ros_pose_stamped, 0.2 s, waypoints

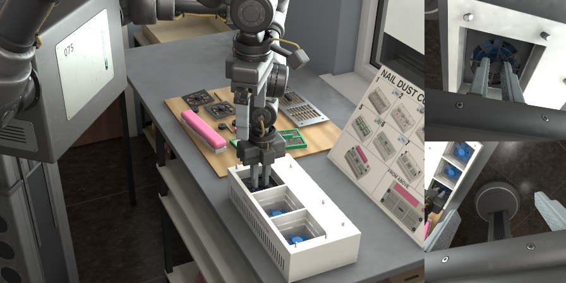R 518 -99 434, 0 0 -100, 0 -100 0, 110. L 473 178 82, 0 0 -100, 77 64 0, 18. Base. Camera 752 -1014 988, -27 80 -54, 95 31 -1
right_pose: {position: {x: 0.5182, y: -0.0990, z: 0.4344}, orientation: {x: 1.000, y: 0.000, z: 0.000, w: 0.000}}
right_gripper: {position: 0.1100}
left_pose: {position: {x: 0.4728, y: 0.1780, z: 0.0822}, orientation: {x: 0.426, y: 0.905, z: 0.000, w: 0.000}}
left_gripper: {position: 0.0180}
base: {forward: 0.0000, left: 0.0000, turn_left: 0.000}

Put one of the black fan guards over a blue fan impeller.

right_pose: {position: {x: 0.5181, y: -0.0989, z: 0.4344}, orientation: {x: 1.000, y: 0.000, z: 0.000, w: 0.000}}
left_pose: {position: {x: 0.4730, y: 0.1781, z: 0.0750}, orientation: {x: 0.426, y: 0.905, z: 0.000, w: 0.000}}
left_gripper: {position: 0.0000}
base: {forward: 0.0001, left: 0.0000, turn_left: 0.000}
